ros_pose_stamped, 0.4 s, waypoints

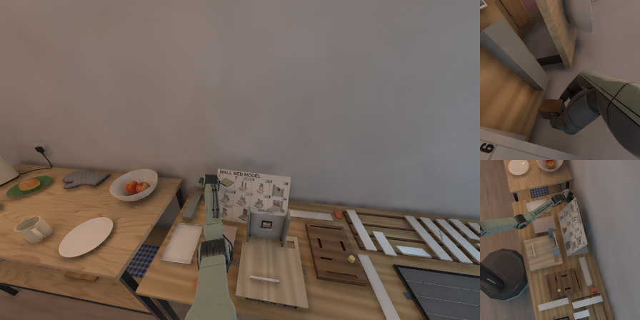R 871 -248 117, 35 -51 -79, 82 58 -1, 17, tips 20 31 148, 20 81 150, 8 54 75, -14 52 67. Base. Head -30 33. Camera 107 -44 828, 73 -41 -55, -50 -87 0
pose: {position: {x: 0.8708, y: -0.2476, z: 0.1172}, orientation: {x: 0.435, y: 0.840, z: -0.152, w: 0.288}}
gripper: {position: 0.0168}
thumb: {thumb_x: 0.0197, thumb_y: 0.0314, thumb_z: 0.1478}
index: {index_x: 0.0202, index_y: 0.0806, index_z: 0.1498}
middle: {middle_x: 0.0083, middle_y: 0.0539, middle_z: 0.0753}
ring: {ring_x: -0.0136, ring_y: 0.0522, ring_z: 0.0674}
base: {forward: 0.0000, left: 0.0000, turn_left: 0.000}
head: {pan: -0.518, tilt: 0.578}

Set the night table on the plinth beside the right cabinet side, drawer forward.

pose: {position: {x: 0.8706, y: -0.2476, z: 0.2179}, orientation: {x: 0.435, y: 0.840, z: -0.152, w: 0.287}}
gripper: {position: 0.0017}
thumb: {thumb_x: 0.0209, thumb_y: 0.0471, thumb_z: 0.1437}
index: {index_x: 0.0232, index_y: 0.0636, index_z: 0.1455}
middle: {middle_x: 0.0083, middle_y: 0.0531, middle_z: 0.0759}
ring: {ring_x: -0.0136, ring_y: 0.0523, ring_z: 0.0674}
